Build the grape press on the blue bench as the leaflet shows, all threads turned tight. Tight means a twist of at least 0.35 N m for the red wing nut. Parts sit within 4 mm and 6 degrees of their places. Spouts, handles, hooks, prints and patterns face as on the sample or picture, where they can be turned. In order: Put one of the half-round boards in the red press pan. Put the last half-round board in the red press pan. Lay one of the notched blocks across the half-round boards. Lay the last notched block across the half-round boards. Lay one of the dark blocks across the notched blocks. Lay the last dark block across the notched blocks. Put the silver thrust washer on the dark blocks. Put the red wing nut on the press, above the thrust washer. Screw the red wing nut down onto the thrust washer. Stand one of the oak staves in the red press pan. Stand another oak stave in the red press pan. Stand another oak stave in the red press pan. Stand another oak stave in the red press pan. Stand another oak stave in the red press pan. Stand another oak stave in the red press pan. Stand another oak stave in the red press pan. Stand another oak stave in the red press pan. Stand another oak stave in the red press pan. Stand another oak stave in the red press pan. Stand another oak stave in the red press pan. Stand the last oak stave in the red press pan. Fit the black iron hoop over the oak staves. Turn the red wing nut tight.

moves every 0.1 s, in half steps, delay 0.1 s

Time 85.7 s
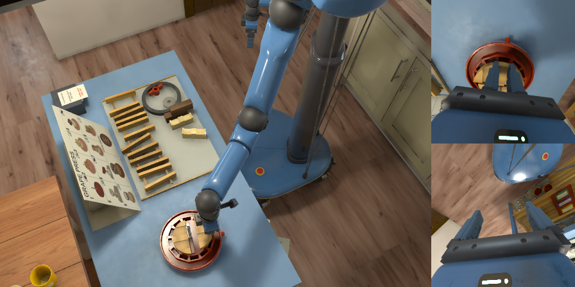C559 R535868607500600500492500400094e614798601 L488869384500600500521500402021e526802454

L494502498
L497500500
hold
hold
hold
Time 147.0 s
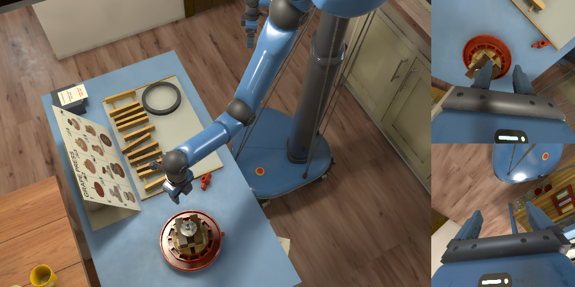C559 R535868607500600500492500400094e614798601 L465840403500600500565500576045e516802460

hold
L502502504500500503500
L504508508502498507500
L507522519509494518500
L511536533514490530540
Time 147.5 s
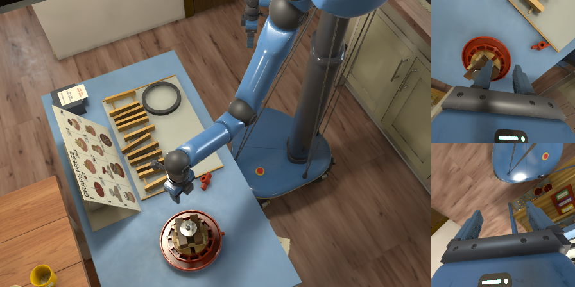C559 R535868607500600500492500400094e614798601 L465841404496600502564501577045e518803461

L520558554521486544500
L528576573526484553500
L531584581531482557500
L530582580533482557500
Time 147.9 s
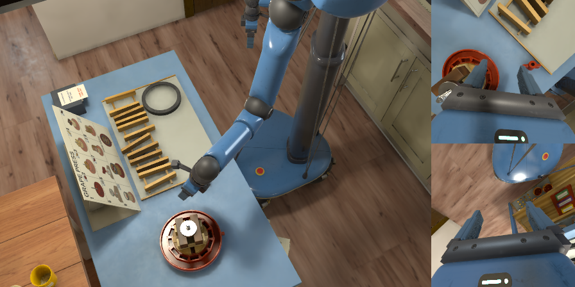C559 R535868607500600500492500400094e614798601 L470855417462591516553507584074e533811472

L526576572533484554500
L523570563533488548500
L517554545528490539500
L511540530520494530500
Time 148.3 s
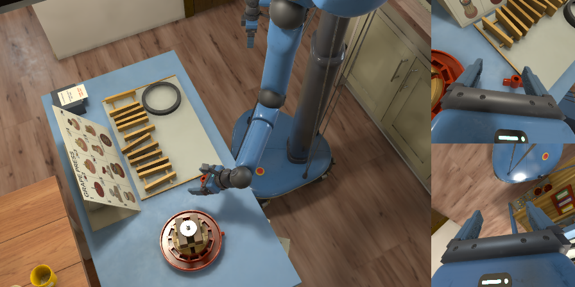C559 R535868607500600500492500400094e614798601 L476872432429564530541504591085e545816487

L506528518513496519500
L504518508508498512500
L502510504
L500506503
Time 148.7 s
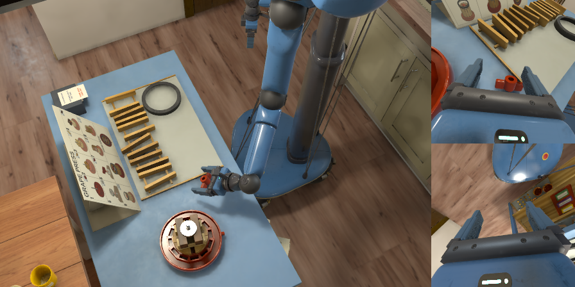C559 R535868607500600500492500400094e614798601 L477877435420551533538501592085e546816487

hold
L500502500
hold
hold
hold
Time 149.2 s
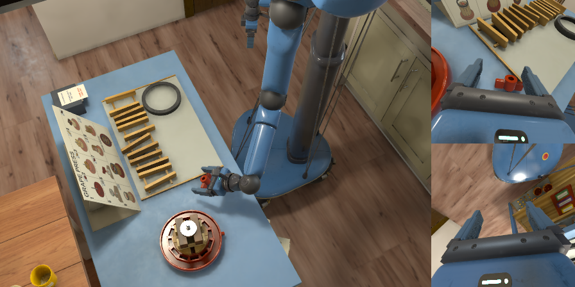C559 R535868607500600500492500400094e614798601 L477878436420551533538501592085e546816486

L500506500
L500514500
L500522500
L502524501501500498500
L500520500
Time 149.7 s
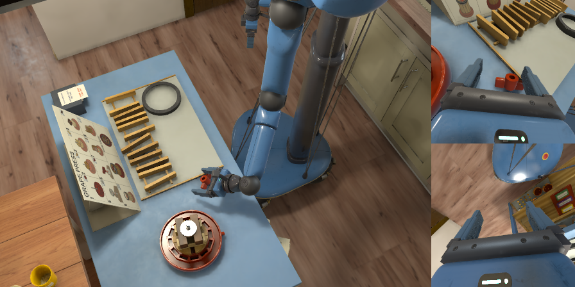C559 R535868607500600500492500400094e614798601 L477881436420551533538501592085e546816485

L498512499500500500500
L498506496
L499502492
L499500486
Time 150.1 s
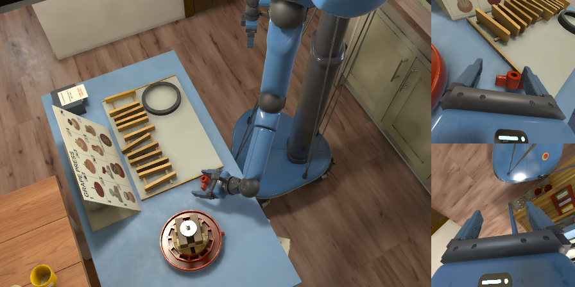C559 R535868607500600500492500400094e614798601 L477884435421551533539500592085e545815483

L497500482
L497500482
L499500483
L499500486
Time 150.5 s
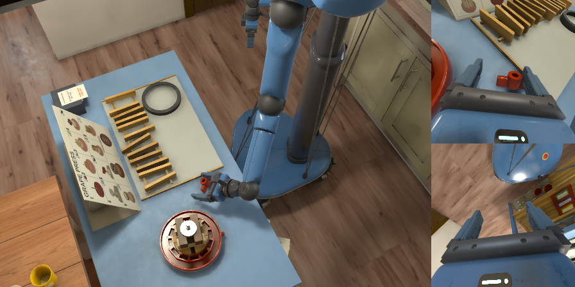C559 R535868607500600500492500400094e614798601 L476884432421551533539500592085e544815479

L498500490
L498500496
L500498500
L505494504
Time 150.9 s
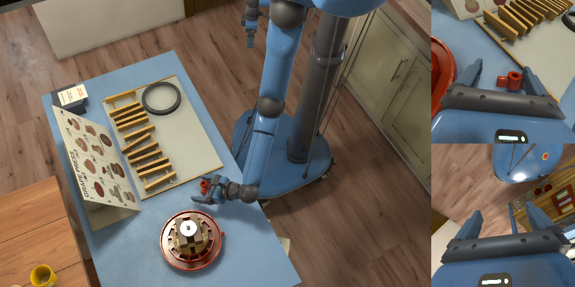C559 R535868607500600500492500400094e614798601 L476884430421551533539500592085e543814477

L509490511
L517492517
L522494524
L519496521
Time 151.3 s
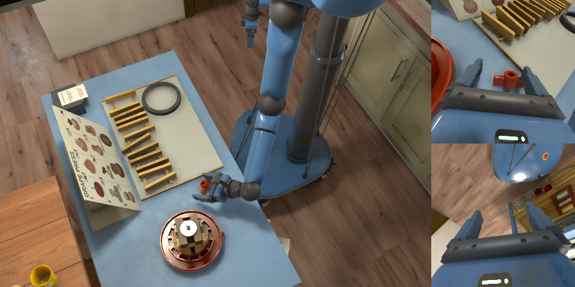C559 R535868607500600500492500400094e614798601 L478882432421551533538500592085e545815480

L512496513
hold
hold
hold
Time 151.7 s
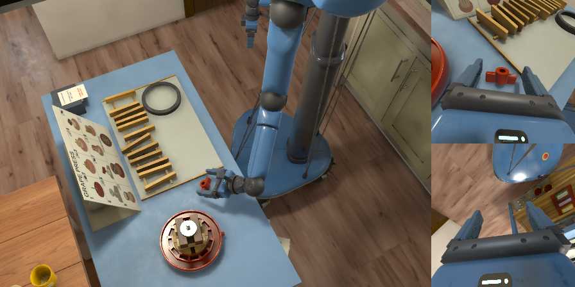C559 R535868607500600500492500400094e614798601 L481882435421551533538500592085e546816485

L500508500500496500500
L502516501502490501500
L502524501
L499528502500498500460
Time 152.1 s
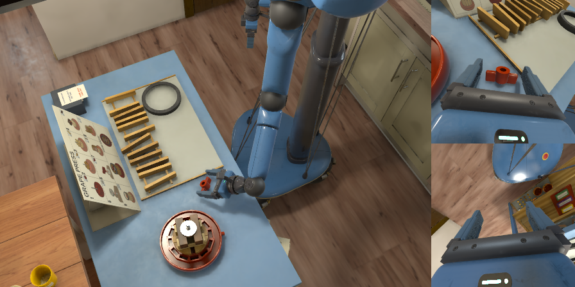C559 R535868607500600500492500400094e614798601 L481883435419551530535500594085e547816485

L498522499498500499460
L500514500500500500460
L500508500
L500502500500500500460
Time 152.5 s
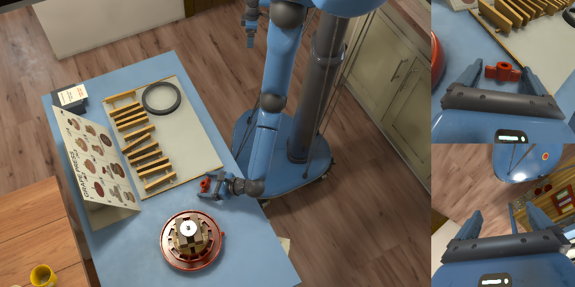C559 R535868607500600500492500400094e614798601 L481888435419551530534500594081e546815483

L500500500498500499490
L500500500500500500490
L500500500500500500490
hold
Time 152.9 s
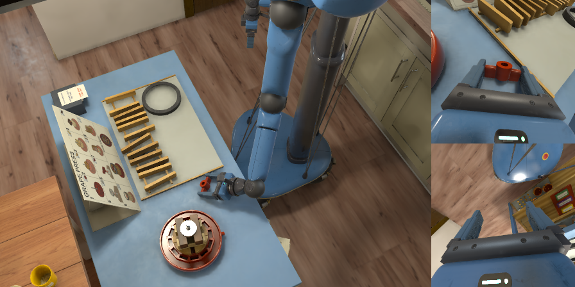C559 R535868607500600500492500400094e614798601 L481889435419550530534500594073e546815482

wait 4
L500498497500500497500
L500494497498504490500
L499486492494512476500
L499478486491518461500
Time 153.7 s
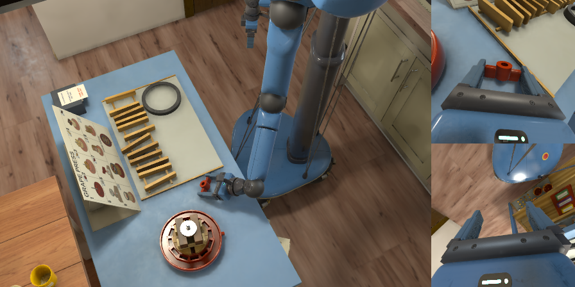C559 R535868607500600500492500400094e614798601 L481888435421554530536499593073e546816483

L498468477486524449500
L498460472479526441500
L498454465473526438500
L498452462468526439500
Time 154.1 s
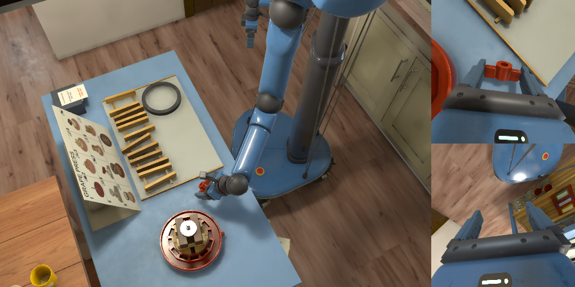C559 R535868607500600500492500400094e614798601 L481882430452581533549494587073e542815481

L496450458465524442500
L496446455461524444500
L496444452457526446500
L496442449453526450500
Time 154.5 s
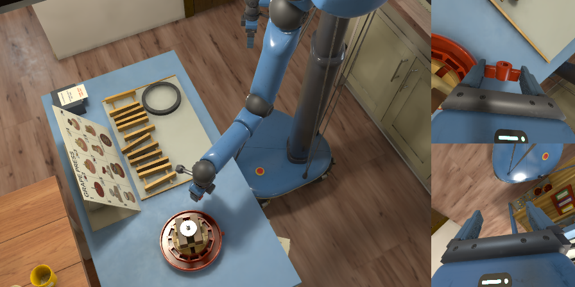C559 R535868607500600500492500400094e614798601 L480871421498599513561491579073e532812475

L493442447450526453500
L491440445448526456500
L489440444445528459500
L489440444444530464500
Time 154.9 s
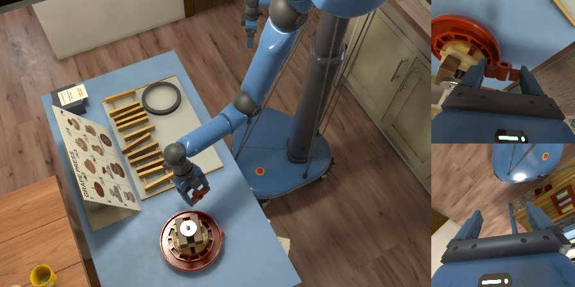C559 R535868607500600500492500400094e614798601 L478859410531591474573495568073e522809475

L487442444442532467500
L485444443440534468500
L484448442441536471500
L482454443441538474500
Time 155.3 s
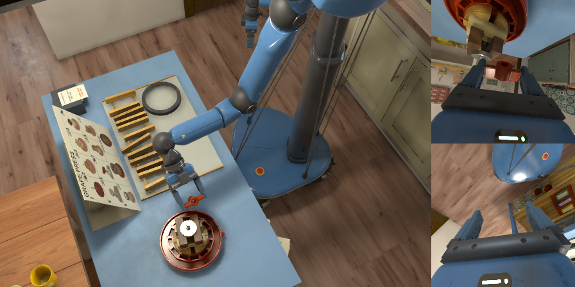C559 R535868607500600500492500400094e614798601 L475846397540561431586501551073e520810479

L485464443440540475500
L485472446441538480500
L489492451453532484500
L492508457468526489500
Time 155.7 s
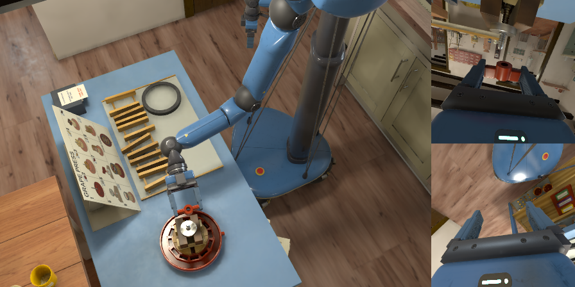C559 R535868607500600500492500400094e614798601 L471837385524517404597503524073e524812482

L499516467484516491500
L501518480495506496500
L503514490
L502508494
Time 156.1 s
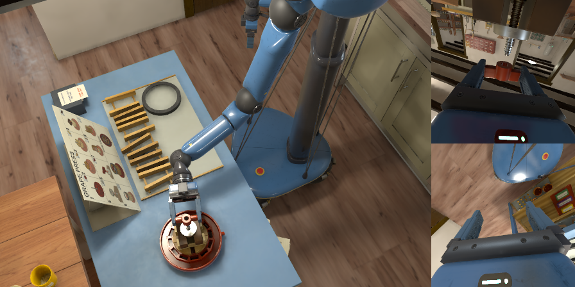C559 R535868607500600500492500400094e614798601 L470839378512500401599500512073e524811480

hold
hold
hold
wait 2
L502498501
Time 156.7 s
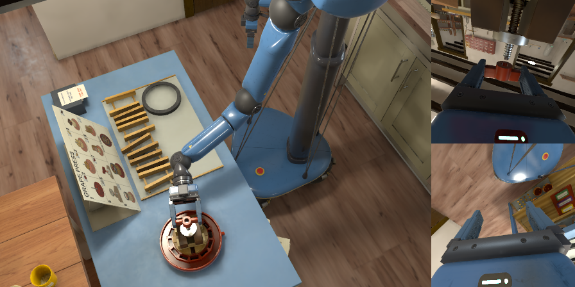C559 R535868607500600500492500400094e614798601 L470840377512501401599500512073e524811479

hold
hold
L502500501
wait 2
L500502500
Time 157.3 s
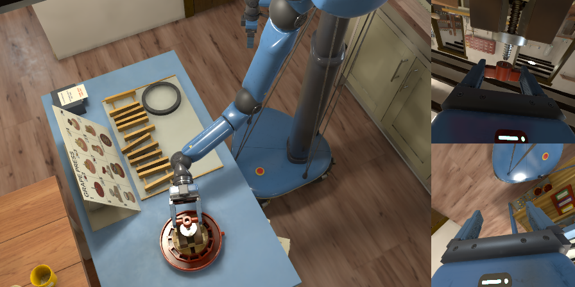C559 R535868607500600500492500400094e614798601 L471840377512501401599500512073e524811479

L500506500
L501510498
L501510498
L500508500
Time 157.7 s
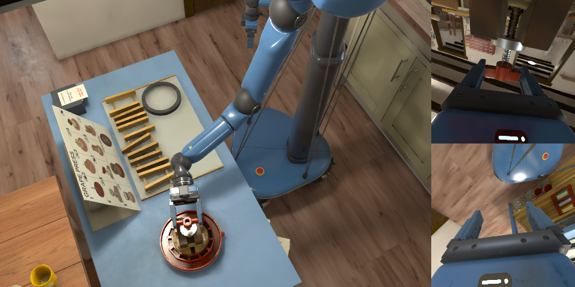C559 R535868607500600500492500400094e614798601 L471842377512501401599500512073e523811479

L502508501
L502508501
L500510500
L500510500
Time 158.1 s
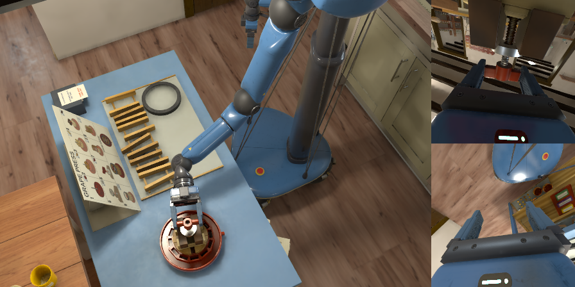C559 R535868607500600500492500400094e614798601 L471845377512501401599500512073e523810478

L500510500
L500508500
L502508501
L502508501
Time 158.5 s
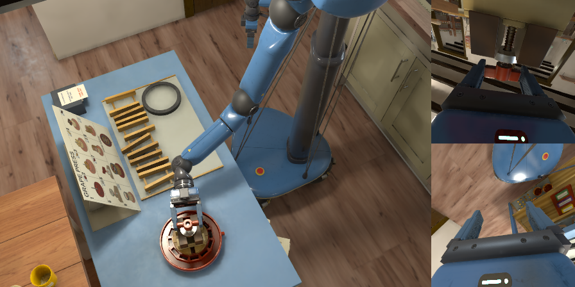C559 R535868607500600500492500400094e614798601 L471847377512501401599500512073e521810477

L502510501
L502514501
L502498501
hold
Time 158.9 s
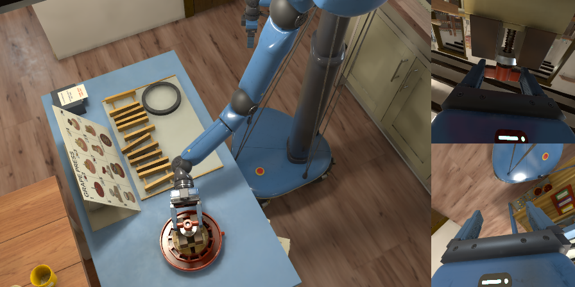C559 R535868607500600500492500400094e614798601 L471847377512501401599500512073e520809476

hold
L500498500
hold
hold
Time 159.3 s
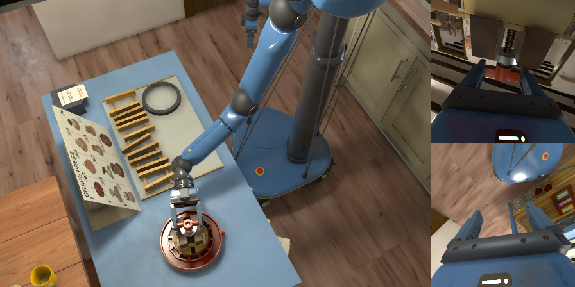C559 R535868607500600500492500400094e614798601 L471847377512501401599500512073e521810477

L500500500500500500512
hold
hold
hold
hold
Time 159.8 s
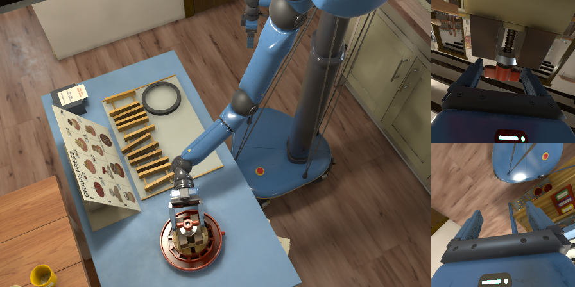C559 R535868607500600500492500400094e614798601 L471847377512501401599500512085e521809477

hold
L500496500
L500490500
L503474500502498501500
L503452500503496505500
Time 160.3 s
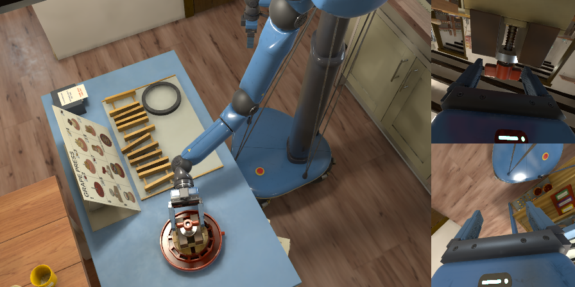C559 R535868607500600500492500400094e614798601 L471846377512501401599500512085e521810477

L506438500509484518500
L511436499516464537500
L511448499523450551463
L508468499527448554500
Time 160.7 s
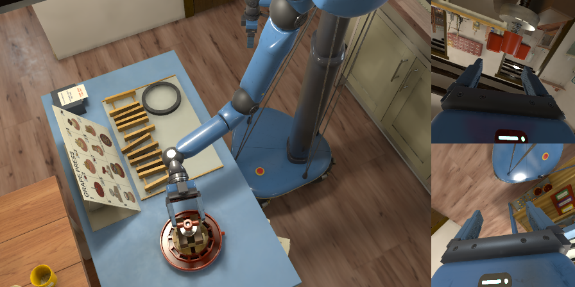C559 R535868607500600500492500400094e614798601 L473833377529514405594517531085e521810478

L507482501530448554500
L506490502530448554500
L503496503532452553500
L502502504532454553500
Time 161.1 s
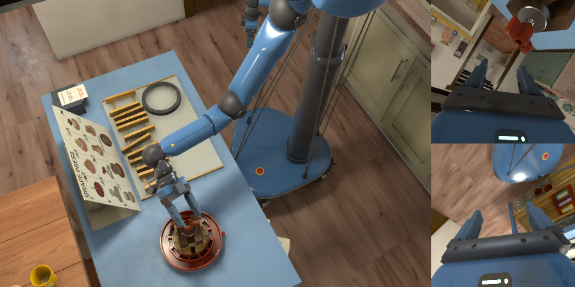C559 R535868607500600500492500400094e614798601 L474830377549550428562539569058e510802469

L499506504534456552500
L496512505536460551500
L493518505536464551500
L492522506537468552500
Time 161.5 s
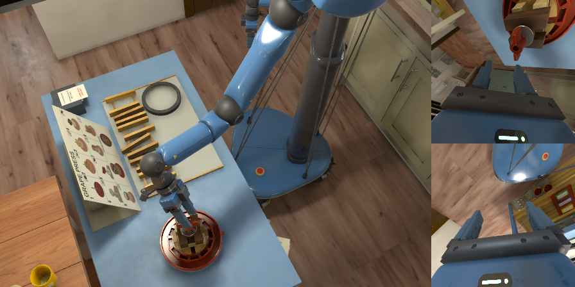C559 R535868607500600500492500400094e614798601 L473832378541582461520534592048e506795457

L491528505538474551500
L489538507537478549500
L491544505532482543500
L493546505522488529500
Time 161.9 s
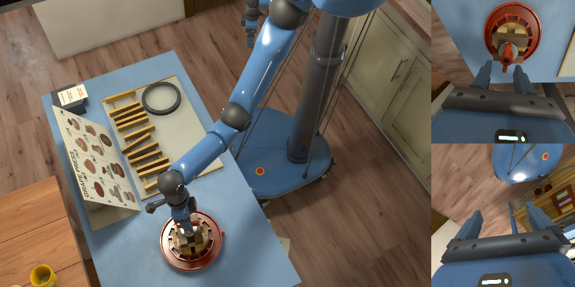C559 R535868607500600500492500400094e614798601 L471839379511599492493509599048e511792448

L495540503511494517500
L497532503
L499520502502500501500
L502512501
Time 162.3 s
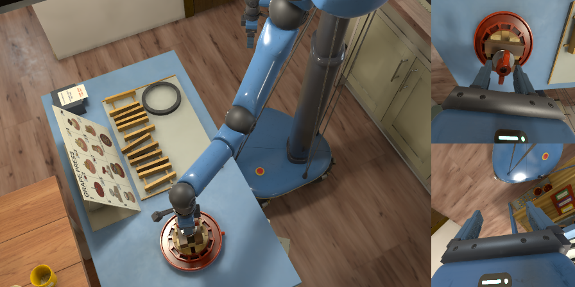C559 R535868607500600500492500400094e614798601 L470847380500600500488500599048e515792446

hold
hold
L500500500
hold
hold
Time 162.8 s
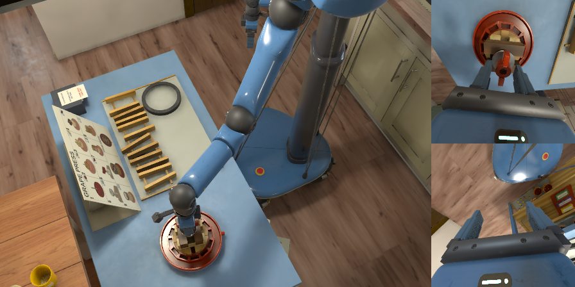C559 R535868607500600500492500400094e614798601 L471848380500600500489500599048e515792446

hold
L500500500499500502460
L498500499499500502460
L498498499500500500460
hold
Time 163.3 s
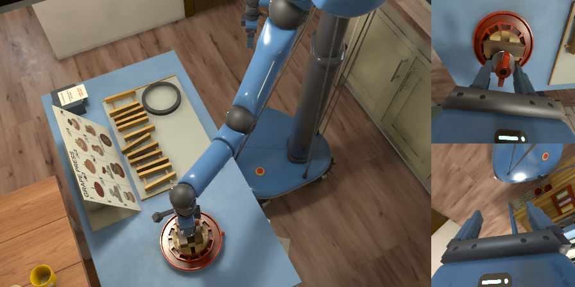C559 R535868607500600500492500400094e614798601 L470848380500600500489500599048e515792446

hold
L500500503500500500464
hold
hold
L500502500500538500500
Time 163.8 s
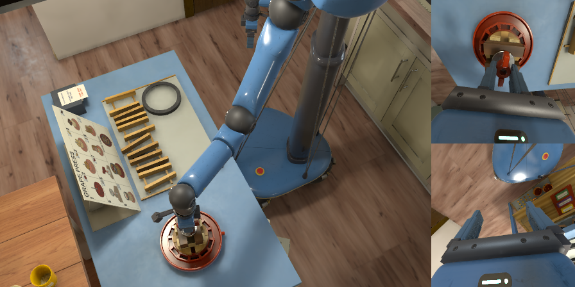C559 R535868607500600500492500400094e614798601 L470848380500600500489500599030e515792446

L500502500500574500500
L500502500500586500500
L500502500500588500500
L500502500499588502500
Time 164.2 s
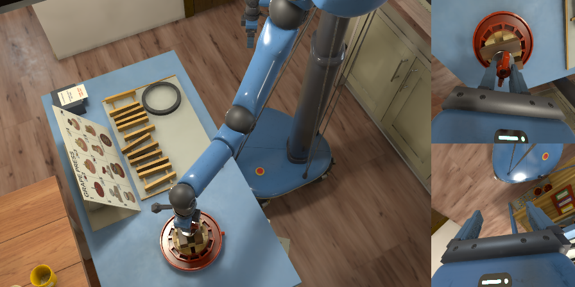C559 R535868607500600500492500400094e614798601 L470848380500600500532500595030e515792446

L500502500499582502540
L500502500500552500540
L500502500500518500540
L500502500500502500540
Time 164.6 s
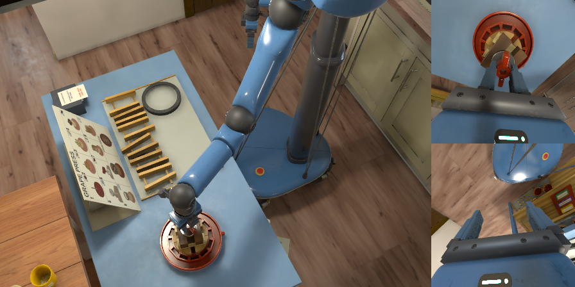C559 R535868607500600500492500400094e614798601 L470848380500600500577500564030e515792446

L500502500500500500540
hold
L500498500
hold
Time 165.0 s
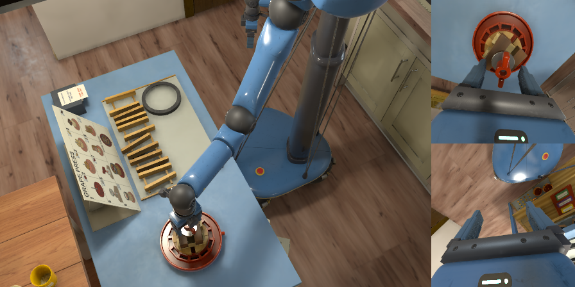C559 R535868607500600500492500400094e614798601 L470848380500600500578500563075e515792446

hold
L500498513
L503498531
L510500560500504500500
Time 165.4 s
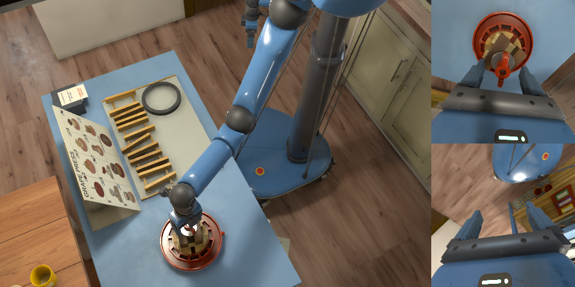C559 R535868607500600500492500400094e614798601 L470848381500600500578500563075e515793447

L519500584500510500500
L540500565500512500500
L558502528502512501500
L564502486502512501500
